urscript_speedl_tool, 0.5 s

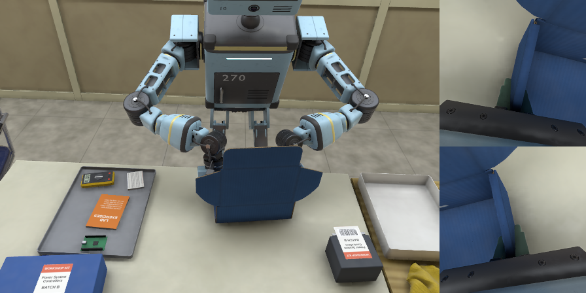R -5 903 846, 3 94 -34, -100 -1 -9, 9. L 244 912 869, 2 95 -32, -100 -1 -10, 9. Base. Camera 934, 1 62 79, 100 -1 0

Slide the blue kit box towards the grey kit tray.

speedl(in_tool([-0.011, 0.007, 0.031, 0.00, 0.00, 0.00]), a=5) # right
rq_move(236) # right
speedl(in_tool([0.000, 0.000, 0.000, 0.00, 0.00, 0.00]), a=5) # left
rq_move(254) # left
set_base([0.000, 0.000, 0.000])
